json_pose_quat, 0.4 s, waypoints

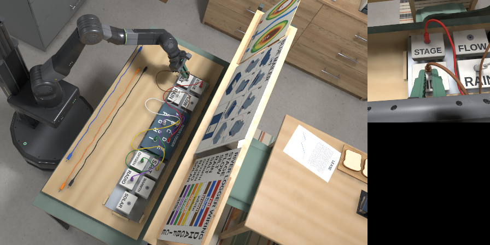R 690 351 95, 57 0 -82, -1 -100 0, 11. Base. Camera 859 -644 1667, -4 43 -90, 90 41 16
{"arm": {"position": [0.690, 0.351, 0.095], "rotation": [0.001, 0.954, -0.005, 0.301], "gripper": 0.011}, "base": [0.000, 0.000, 0.000]}

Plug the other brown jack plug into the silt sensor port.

{"arm": {"position": [0.690, 0.351, 0.075], "gripper": 0.000}}
